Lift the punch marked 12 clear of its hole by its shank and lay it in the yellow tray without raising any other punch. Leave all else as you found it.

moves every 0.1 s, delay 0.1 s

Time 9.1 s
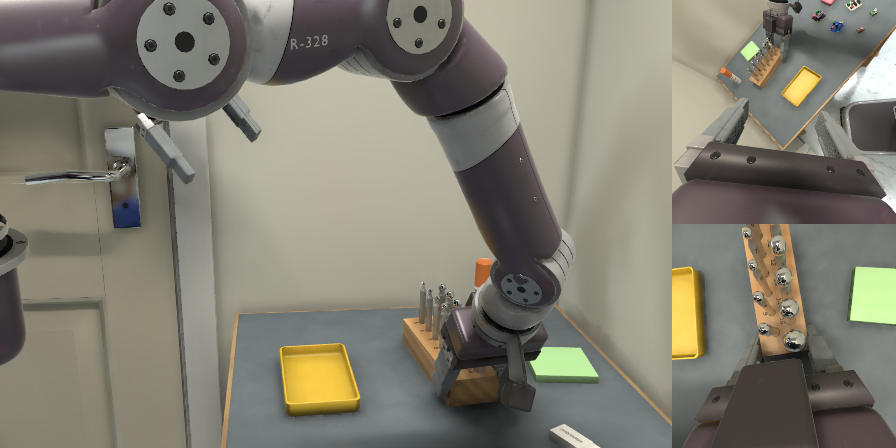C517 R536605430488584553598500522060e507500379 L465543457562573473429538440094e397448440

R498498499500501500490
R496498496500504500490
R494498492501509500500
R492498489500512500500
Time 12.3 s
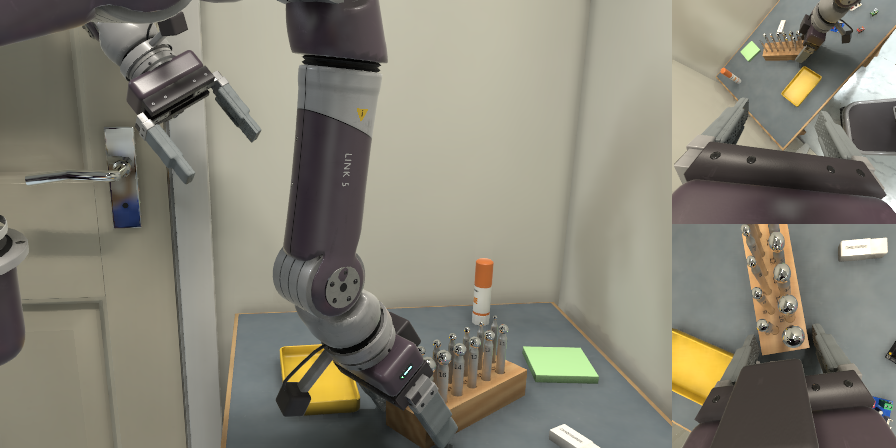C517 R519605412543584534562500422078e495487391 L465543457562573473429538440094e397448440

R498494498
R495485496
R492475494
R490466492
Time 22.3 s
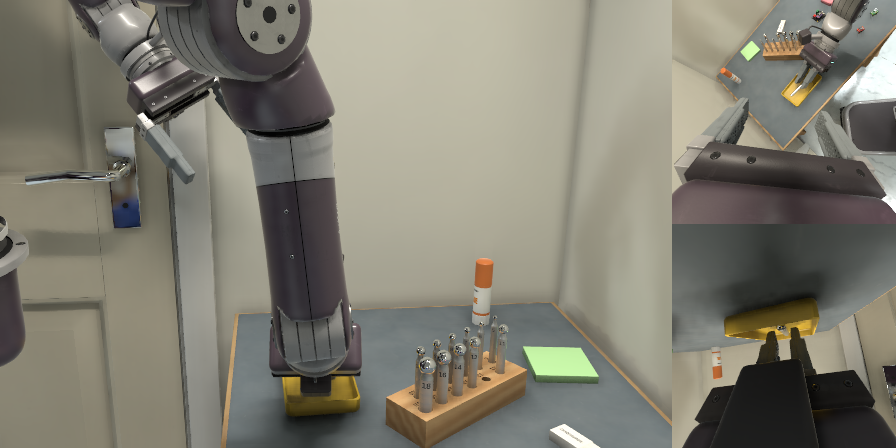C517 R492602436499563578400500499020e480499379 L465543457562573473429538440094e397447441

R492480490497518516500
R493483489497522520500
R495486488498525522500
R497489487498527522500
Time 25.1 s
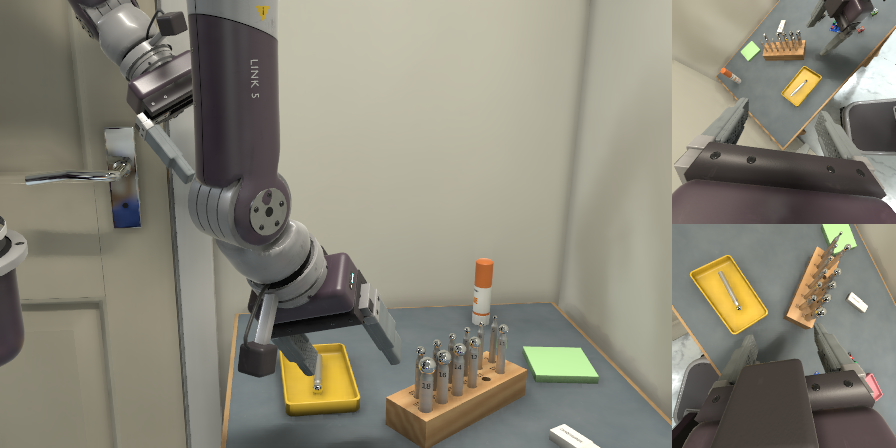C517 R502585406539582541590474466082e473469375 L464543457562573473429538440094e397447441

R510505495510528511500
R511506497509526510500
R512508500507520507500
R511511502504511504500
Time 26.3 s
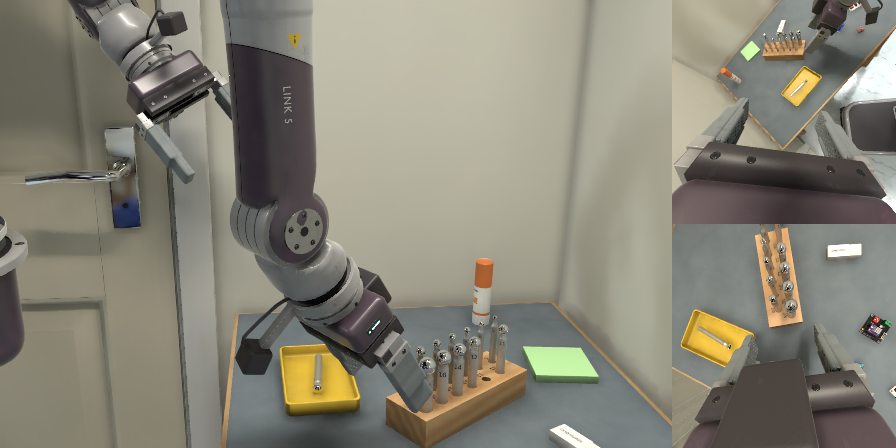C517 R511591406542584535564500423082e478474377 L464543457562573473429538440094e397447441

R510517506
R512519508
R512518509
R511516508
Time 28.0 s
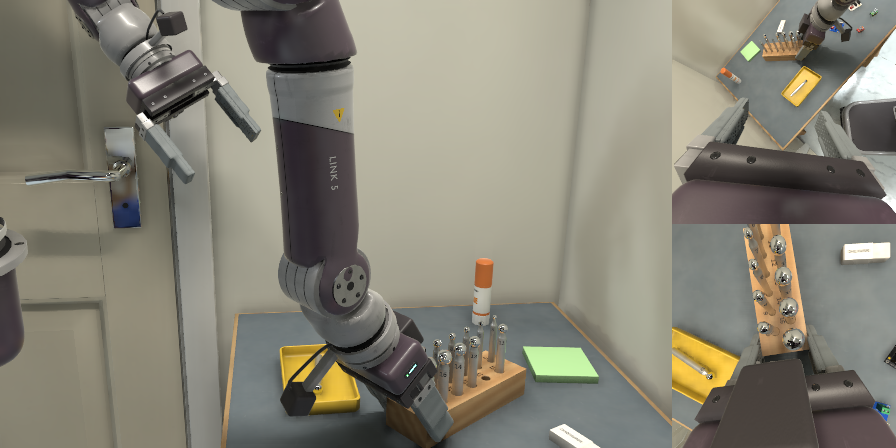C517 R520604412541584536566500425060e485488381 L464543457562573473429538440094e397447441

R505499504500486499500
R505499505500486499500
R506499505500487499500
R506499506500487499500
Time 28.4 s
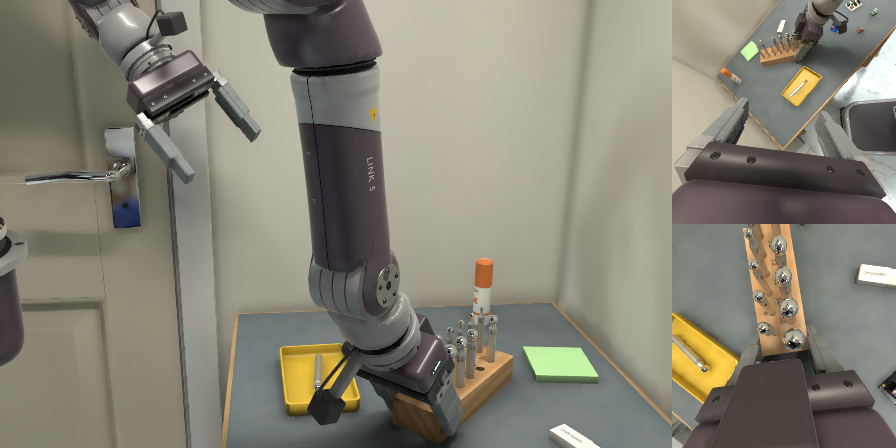C517 R522605414533584543579500439060e489489379 L464543457562573473429538440094e397447441

R506499506500487499500
R506499506500487499500
R507499507500487499500
R507499507501487499500
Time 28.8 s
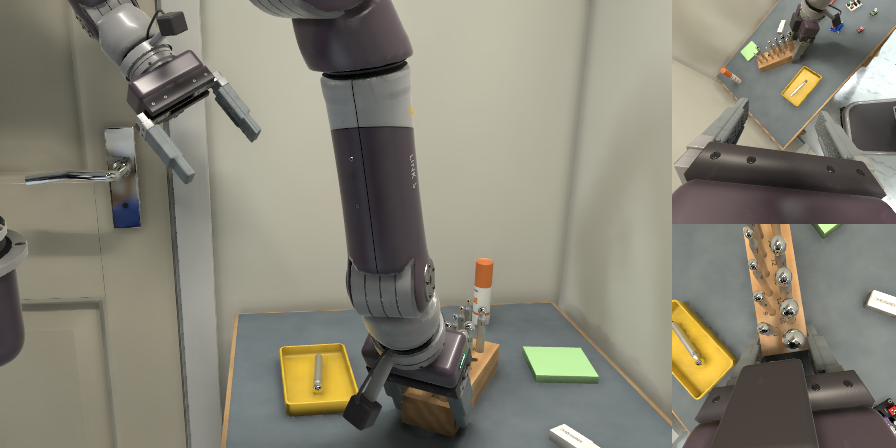C517 R525605417524584548589500455060e494490377 L465543457562573473429538440094e397447441

R507499507501487499500
R507499508501487499500
R507500509501487499500
R507500509501487499500
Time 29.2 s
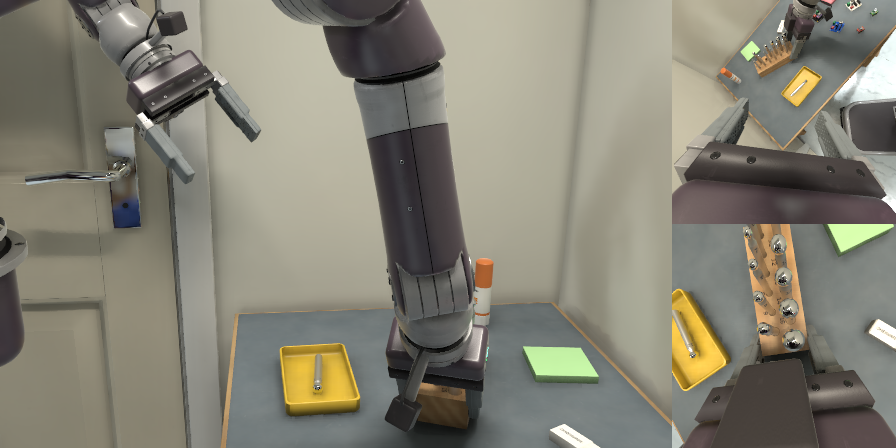C517 R528605420514584552596501473060e499491377 L465543457562573473429538440094e397447441

R507500509501487499500
R508500510501487499500
R508500511501487499500
R507500511501487499500
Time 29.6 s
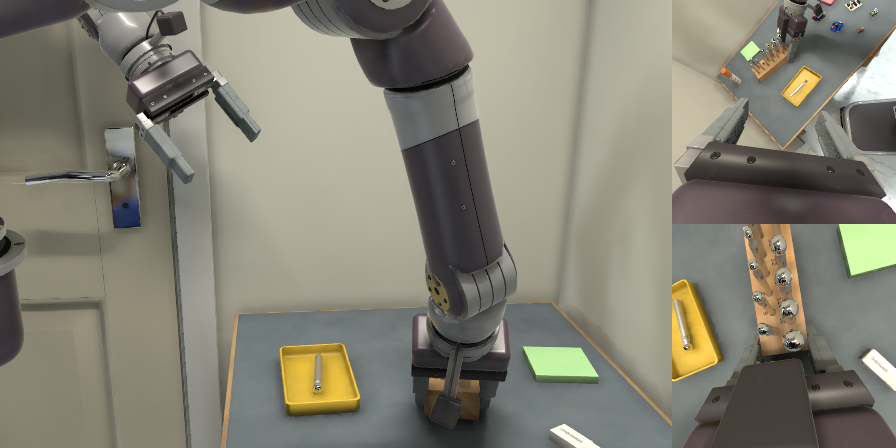C517 R531604423504584554600501492060e503493377 L464543457562573473429538440094e397447441

R507500511501487499500
R507500511501487499500
R506500511501488499500
R505500510501489499500
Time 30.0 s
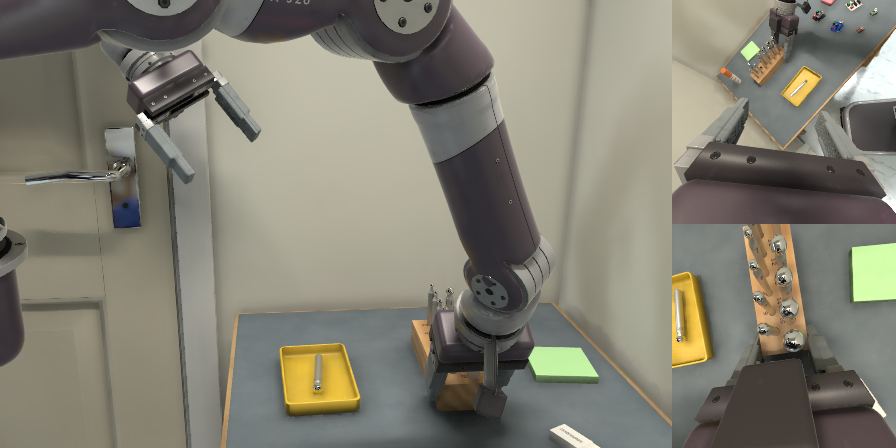C517 R534604428494584553599501511060e505497378 L465543457562573473429538440094e397447441

R503500508501492499500
hold
hold
R499500502
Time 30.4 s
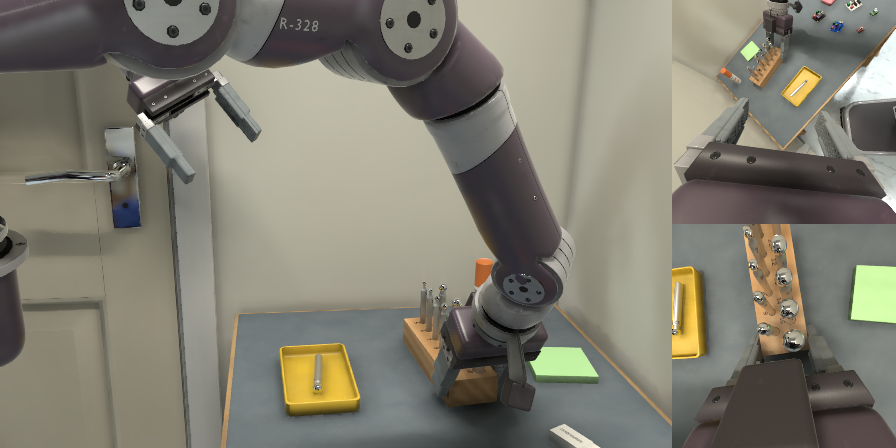C517 R536604430488584553598500522060e506501379 L465543457562573473429538440094e397447441

hold
R499500502501500499518
hold
hold
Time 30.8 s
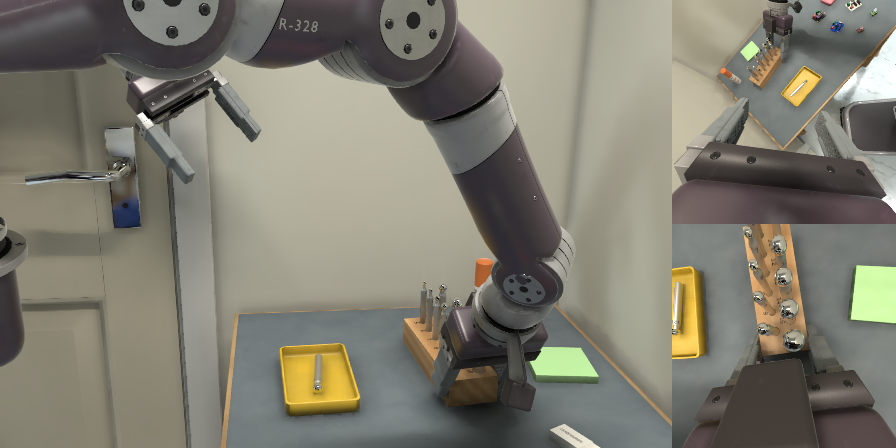C517 R536604430488584553598500522074e506501379 L465543457562573473429538440094e397447441

R499499500500500500500
R499493497
R500483493
R501472489
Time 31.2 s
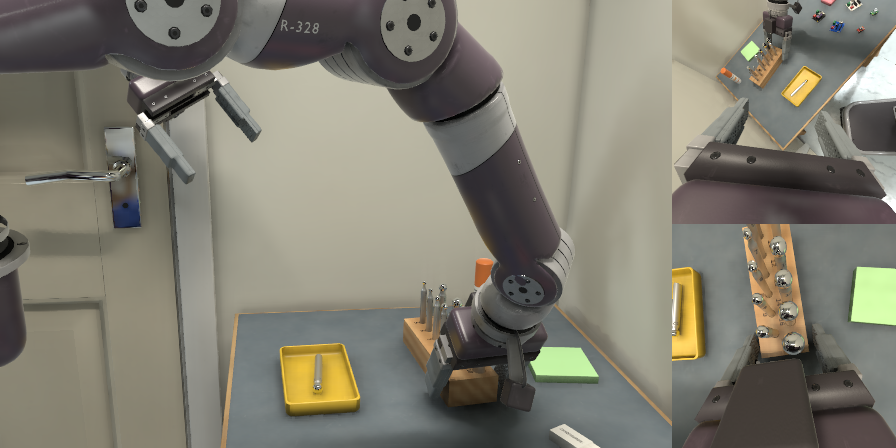C517 R536604431488584553597500522078e506501379 L465543457562573473429538440094e397447441

R502464486
R503459482
R504458478
R504463477
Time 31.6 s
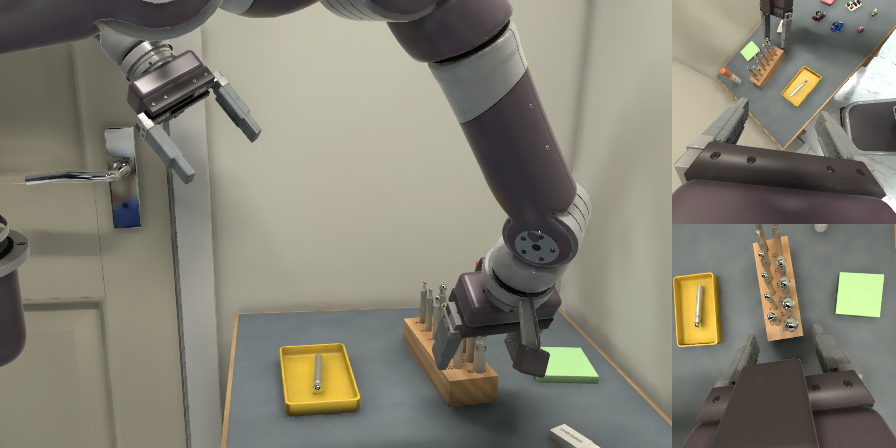C517 R537591425488584553598500522078e505488374 L465543457562573473429538440094e397447441

R503471481
R501482488
R500492495
hold
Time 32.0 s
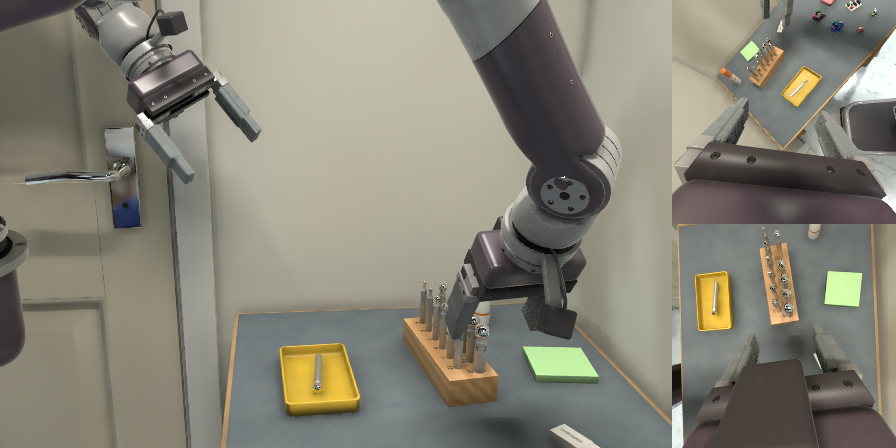C517 R539579417488584553598500522078e504478369 L465543457562573473429538440094e397447441

hold
hold
hold
hold
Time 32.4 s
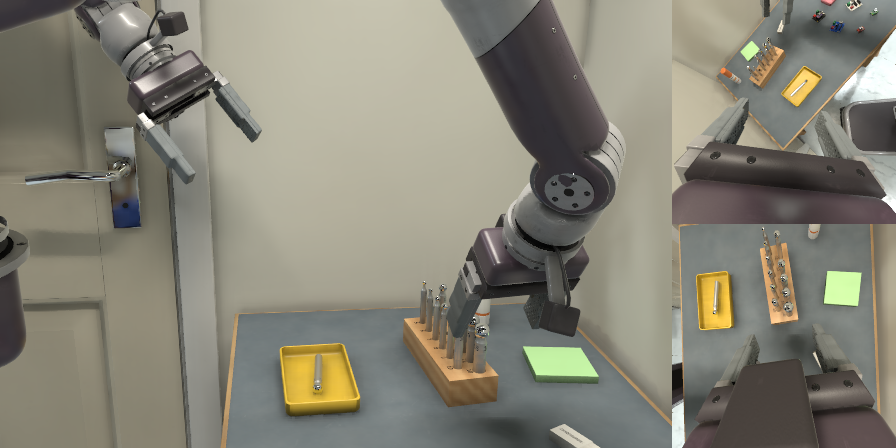C517 R539579417488584553598500522078e504478368 L465543457562573473429538440094e397447441

hold
hold
hold
hold
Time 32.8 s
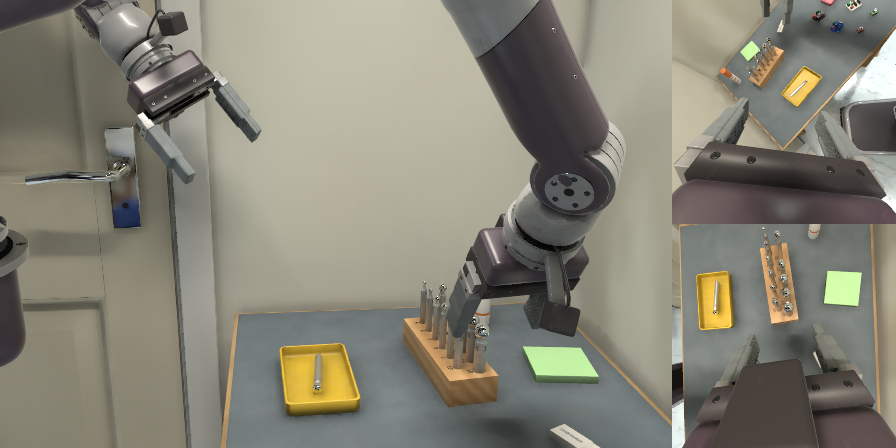C517 R539579417488584553598500522078e504478368 L465543457562573473429538440094e397447441

hold
hold
hold
hold
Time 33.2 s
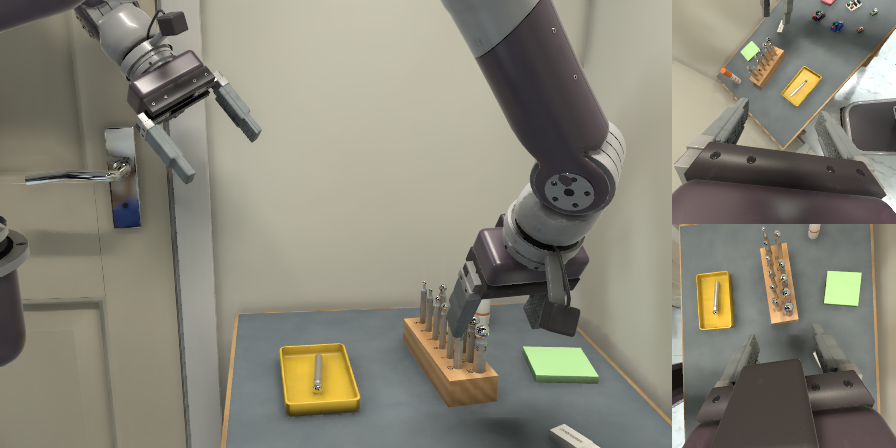C517 R539579417488584553597500522078e504478368 L465543457562573473429538440094e397447441

done
